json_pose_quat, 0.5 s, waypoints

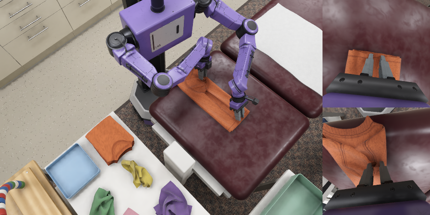R 317 117 805, 29 -11 -95, -24 95 -18, 22. L 629 131 798, 49 -7 -87, 17 -97 17, 20. Base. Camera 815 -443 2024, -35 19 -92, 55 84 -4
{"right": {"position": [0.317, 0.117, 0.805], "rotation": [0.136, -0.133, 0.979, -0.074], "gripper": 0.022}, "left": {"position": [0.629, 0.131, 0.798], "rotation": [0.062, 0.961, 0.103, 0.249], "gripper": 0.020}, "base": [0.000, 0.000, 0.000]}

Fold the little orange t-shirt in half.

{"right": {"position": [0.318, 0.133, 0.815], "rotation": [0.117, -0.144, 0.982, -0.044]}, "left": {"position": [0.617, 0.157, 0.808], "rotation": [0.040, 0.971, 0.065, 0.225]}, "base": [0.000, 0.000, -0.001]}
